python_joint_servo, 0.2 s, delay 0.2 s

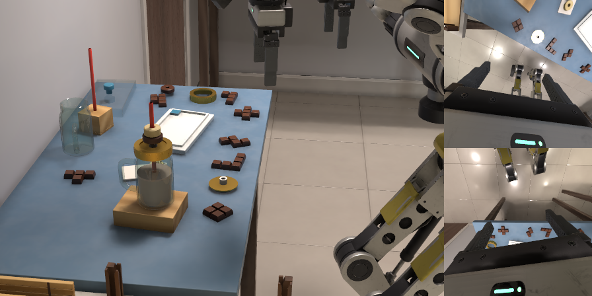R joints 133 34 -86 117 -45 97 -93, 265 -88 251, 0 0 -100, 0 100 0, 110. L joints 142 27 -128 69 -46 100 -150, 477 215 296, 0 0 -100, 0 -100 0, 110. Torso joints 300. Base. Camera 692 1438 762, -10 -89 -45, -99 11 0
right.servo_j([2.319, 0.593, -1.504, 2.045, -0.790, 1.692, -1.615])
right.gripper.move(0.110)
left.servo_j([2.485, 0.473, -2.229, 1.204, -0.795, 1.741, -2.616])
left.gripper.move(0.110)
torso.move(0.300)
base.move(0.000, 0.000, 0.000)

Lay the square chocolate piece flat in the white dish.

left.servo_j([2.485, 0.472, -2.229, 1.204, -0.794, 1.741, -2.615])
base.move(0.000, 0.000, 0.218)
